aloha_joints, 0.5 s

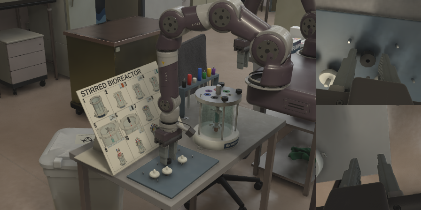R joints 20 28 27 100 0 25 -20, 414 -315 233, 0 0 -100, -1 -100 0, 30. L joints 14 60 31 92 0 -3 -17, 370 266 31, 0 0 -100, -5 -100 0, 37. Torso joints 842. Base. Camera -407 1241 782, 59 -70 -40, -76 -65 0
[0.245, 1.052, 0.532, 1.611, 0.002, -0.061, -0.299, 0.40, 0.347, 0.495, 0.468, 1.737, 0.007, 0.438, -0.347, 0.32, 0.842, 0.000, 0.000, 0.000]

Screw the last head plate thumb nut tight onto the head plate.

[0.244, 1.051, 0.534, 1.612, 0.004, -0.063, -0.301, 0.00, 0.346, 0.495, 0.467, 1.737, 0.007, 0.439, -0.347, 0.32, 0.842, 0.000, 0.000, 0.000]
